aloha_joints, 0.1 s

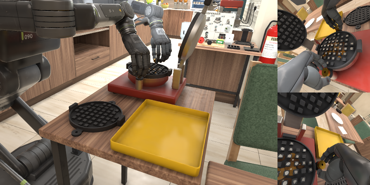R joints 101 -2 -90 84 58 -106 114, 519 73 866, 0 1 -100, 85 -52 -1, 27, tips 15 25 124, 21 68 126, 4 68 125, -12 68 122, -28 70 109. L joints 115 67 -109 102 106 -49 -20, 519 281 866, 0 1 -100, -66 75 0, 28, tips 15 -25 124, 21 -68 125, 4 -68 125, -12 -68 122, -28 -70 109. Torso joints 185. Base. Camera 784 -612 1116, -33 85 -42, 92 38 5
[2.016, 1.169, -1.910, 1.782, 1.858, -0.854, -0.341, 0.29, 0.015, -0.025, 0.124, 0.021, -0.068, 0.125, 0.004, -0.068, 0.125, -0.012, -0.068, 0.122, -0.028, -0.070, 0.109, 1.755, -0.038, -1.578, 1.474, 1.010, -1.843, 1.988, 0.29, 0.015, 0.025, 0.124, 0.021, 0.068, 0.126, 0.004, 0.068, 0.125, -0.012, 0.068, 0.122, -0.028, 0.070, 0.109, 0.185, 0.000, 0.000, 0.000]

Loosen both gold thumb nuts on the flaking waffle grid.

[1.884, 1.110, -1.754, 1.619, 2.091, -1.046, -0.834, 0.22, 0.015, -0.028, 0.124, 0.021, -0.064, 0.125, 0.004, -0.064, 0.125, -0.012, -0.063, 0.122, -0.028, -0.065, 0.109, 1.780, -0.153, -1.613, 1.277, 1.131, -1.964, 2.233, 0.21, 0.015, 0.028, 0.124, 0.021, 0.062, 0.125, 0.004, 0.063, 0.125, -0.012, 0.063, 0.122, -0.028, 0.065, 0.109, 0.185, 0.000, 0.000, 0.000]
